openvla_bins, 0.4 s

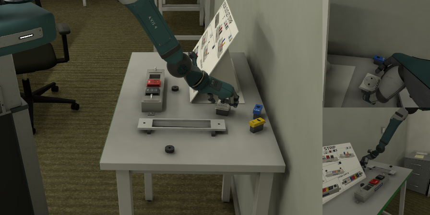R 209 -17 1356, 22 50 84, 92 17 -34, 39, tips 15 10 124, 15 85 126, 6 44 74. Base. Camera 1536, -2 -88 -48

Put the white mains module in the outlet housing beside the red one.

129 131 131 128 128 128 106 128 128 128 128 128 128 128 128 128 128 128 128
